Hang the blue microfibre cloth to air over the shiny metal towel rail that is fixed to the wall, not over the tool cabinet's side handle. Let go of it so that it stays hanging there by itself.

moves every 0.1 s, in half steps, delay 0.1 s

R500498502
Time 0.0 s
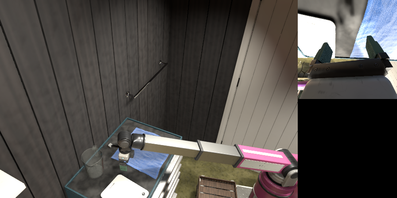C536 R470769463500600500519500598094e494728467

R507498507500504500500
R516498514500508502493
R530498526498516502500
R541498539498524502487
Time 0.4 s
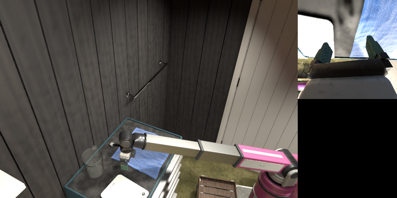C536 R473769465499600500523500597087e496728468

R553500548499530504500
R559500551499534504494
R563500554498534502500
R564500556498534502494
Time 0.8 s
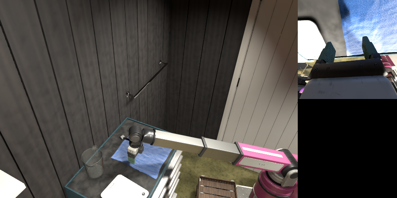C536 R486770477497600499548503588075e511728480

R564500558500534502500
R566498558500534502494
R568498560500534500500
R572500561500534500493
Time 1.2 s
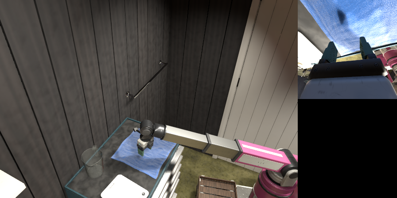C536 R499770488495600499566504575063e523729488

R573500565500534500500
R575500565500534498494
R577500567499534496500
R577500567499532496496
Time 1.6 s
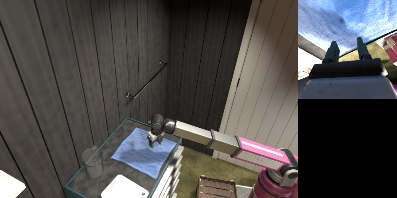C536 R517770504496600500585503553050e542730503

R575500563499530496500
R570500558499528496500
R555500547499522496500
R537500534499514496500
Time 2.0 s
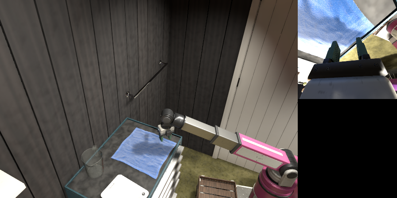C536 R532771516499600500594501534046e555731514

R521498520
R507498507500502500497
R500498500500500500497
hold
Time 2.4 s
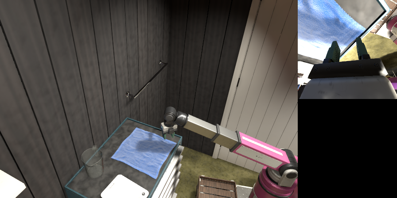C536 R534771518500600500595500531046e557731516

hold
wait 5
R500502500
R500520498
R499544496
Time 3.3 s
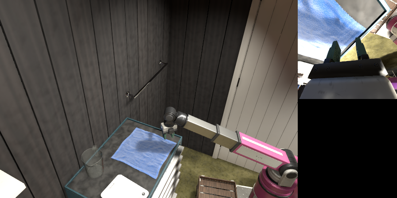C536 R534771518500600500595500531043e557731516

R499568494500502500500
R501578494
R501566494
R501546496
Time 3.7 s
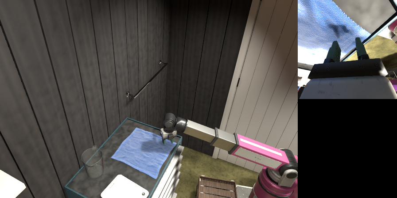C536 R534786517500600500595500531043e558746514

R500524498
R500508500
R500504500
hold
R500502500
hold
R500502500
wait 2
R500502500500500500490
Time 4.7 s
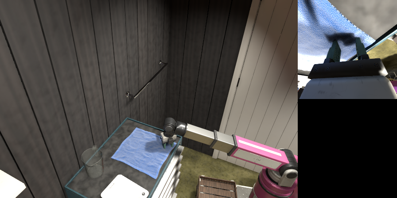C536 R534790516500600500595500531043e558749514

R500502500500500500490
R500502500500498500490
R500502500500498500494
R500502500500498500490
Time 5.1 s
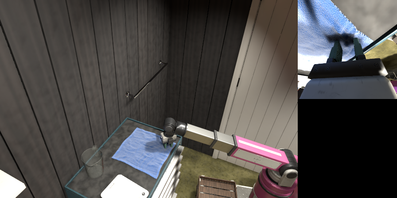C536 R535790516500600500595500531028e558749514

R500502500500500500492
R500502502500500500490
hold
R498502502500498500493
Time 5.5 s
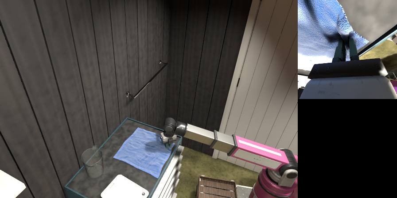C536 R535790516500600500595500532014e558749514

R498502502500498500493
hold
R500502500
R500502500500498500500
R500502502500498500490
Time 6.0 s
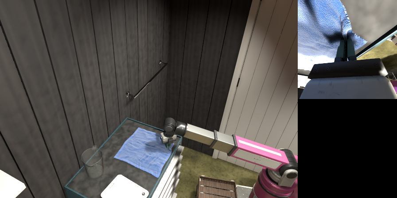C536 R535790516500600500594500533006e558749514

hold
hold
R494482503501502504500
R491460505501506508500
R485432508500510512500
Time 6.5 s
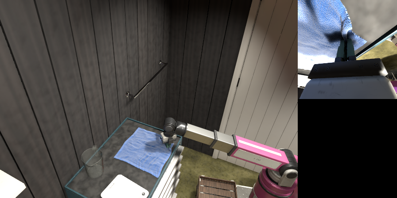C536 R534789516499600500594501533005e558748514

R479408511500512516500
R475394511501514520500
R475390511501516522500
R475388513501516522500
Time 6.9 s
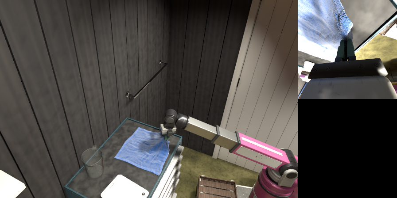C536 R530771518488599501596512525005e559732515

R476388515503516520500
R476390519503516520500
R479390525501516522500
R482392533501516520500
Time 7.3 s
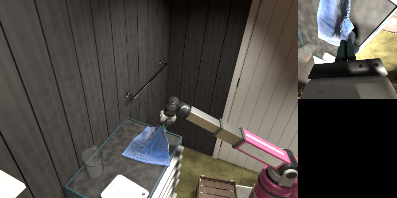C536 R525747521473596505596526513005e560712516

R483394537501514520500
R483394542501514520500
R486396546503514520500
R489400554503514520500
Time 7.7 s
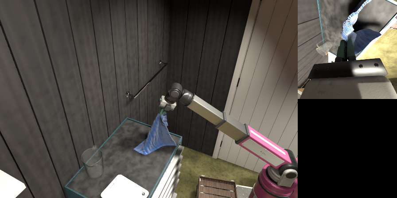C536 R521724529460591508592540503005e562693522

R490402560502514518500
R492404564500514518500
R495408567500514518500
R497412573502512516500
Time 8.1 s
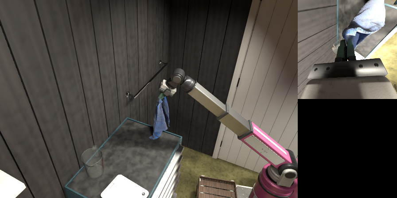C536 R519703542449585514585552495005e563676531

R498416577502512516500
R500420581500510514500
R503422584502510514500
R505428588502510514500
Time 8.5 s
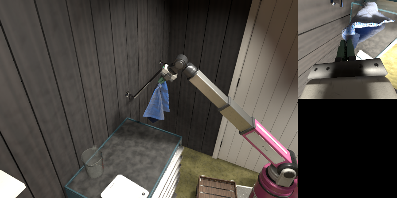C536 R519684558441579519578561488005e566661543

R506430590502510514500
R508430592502510512500
R508432590502508512500
R506434590502508512500
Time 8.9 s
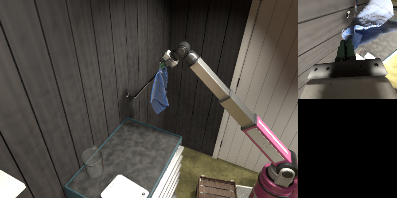C536 R520669578436573524571568483005e569650559

R506432590502510512500
R508432592502510512500
R508432592500510512500
R508432590500508514500
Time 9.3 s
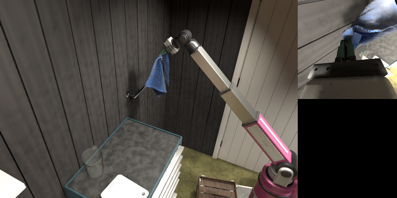C536 R522655597432567529564574480005e572638575

R508432590502508512500
R507436586502510512500
R506440578502508512500
R503454558501506508500
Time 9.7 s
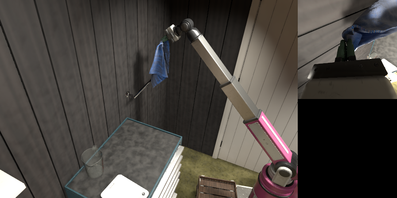C536 R524640617428561533556579476005e574627591

R503470538501504506500
R500484516
R501494504
hold
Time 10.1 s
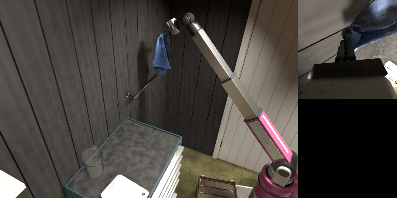C536 R524634626426558536552582475005e575622599

hold
hold
hold
R498498496
